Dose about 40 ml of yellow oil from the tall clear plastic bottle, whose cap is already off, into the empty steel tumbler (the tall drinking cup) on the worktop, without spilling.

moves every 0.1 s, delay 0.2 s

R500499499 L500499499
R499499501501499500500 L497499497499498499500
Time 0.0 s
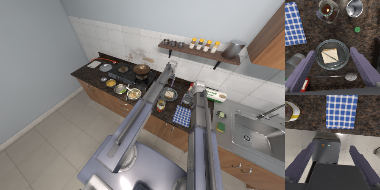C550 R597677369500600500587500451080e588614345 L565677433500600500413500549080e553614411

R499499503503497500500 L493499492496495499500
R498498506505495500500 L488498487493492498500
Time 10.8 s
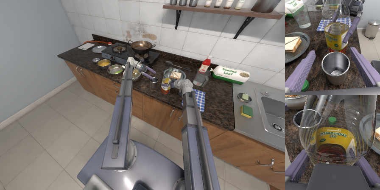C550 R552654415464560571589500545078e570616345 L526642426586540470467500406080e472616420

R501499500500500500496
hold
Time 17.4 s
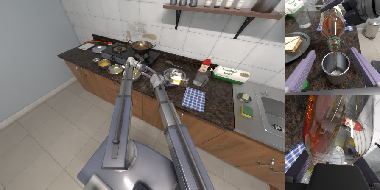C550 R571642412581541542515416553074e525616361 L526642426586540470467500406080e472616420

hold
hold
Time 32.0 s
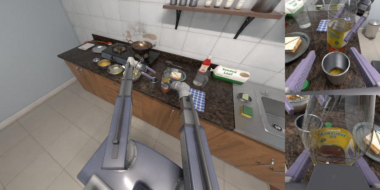C550 R550651414471555579590488541074e564616339 L526642426586540470467500406080e472616420

R503503500496499502500
hold
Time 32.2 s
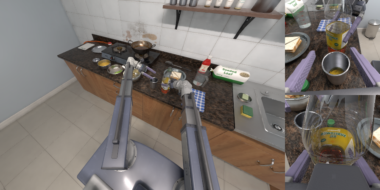C550 R551653414466558574590496544074e568616343 L526642426586540470467500406080e472616420

hold
R500499499500500500500
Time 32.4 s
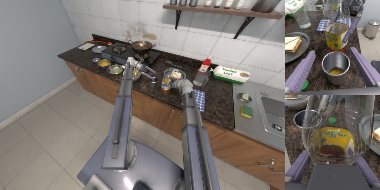C550 R552654414464560572589500545074e569616345 L526642426586540470467500406080e472616420

hold
R500499499500500500510
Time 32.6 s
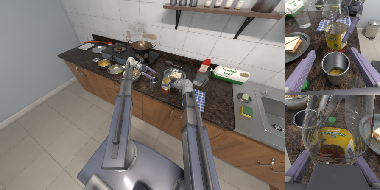C550 R552654415464560571589500545074e570616345 L526642426586540470467500406080e472616420

hold
hold
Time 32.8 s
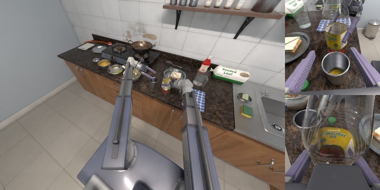C550 R552654415464560571589500545074e570616346 L526642426586540470467500406080e472616420

hold
hold
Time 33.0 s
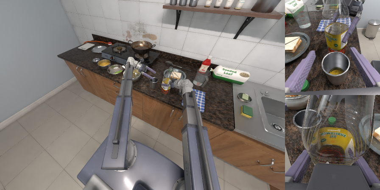C550 R552654415464560571589500545074e570616345 L526642426586540470467500406080e472616420

R500499499
hold
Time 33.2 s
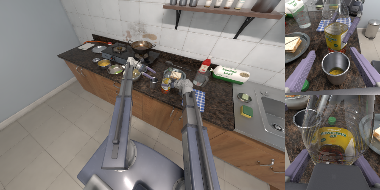C550 R552654415464560571589500545080e570616345 L526642426586540470467500406080e472616420

hold
R500498499 L500497499
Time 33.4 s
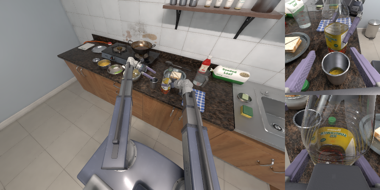C550 R552654415464560571589500545080e570616345 L526642426586540470467500406080e472616420

R500494499 L500494499
R500489499e501491500 L500489499e500491499
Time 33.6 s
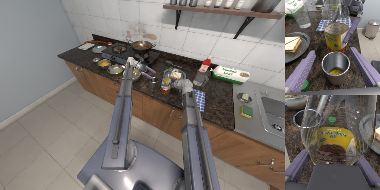C550 R552654415464560571589500545080e570616345 L526642426586540470467500406080e472616420

R501484499e501486501 L501484499e500486499
R501480499e501482501 L501480499e500482499
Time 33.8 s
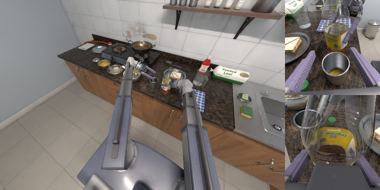C550 R553652412464560571589500545080e571614343 L527640424586540469466500406080e473614418

R500475499e501479500 L501475499e499479500
R500472500e501478499 L500471499e498478500
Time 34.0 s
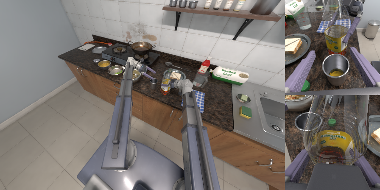C550 R553652412464560571589500545080e571614343 L527639424586540469466500406080e473614418

R500470500e502478498 L500469499e498478500
R500472499e501478499 L500472500e499478500
